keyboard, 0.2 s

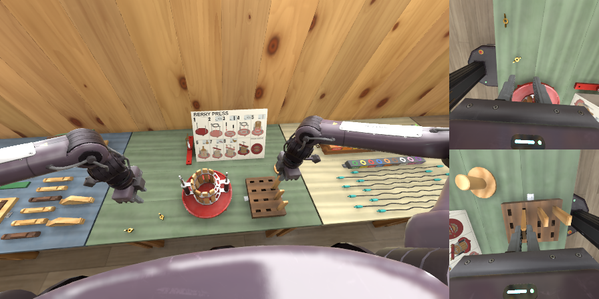R 251 599 316, 0 100 1, 9 1 -100, 9. L -315 554 215, 0 100 1, -7 -1 100, 34. Base. Camera 774, 0 79 62, 100 0 0

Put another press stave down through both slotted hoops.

R> a5 r33 q7 x9
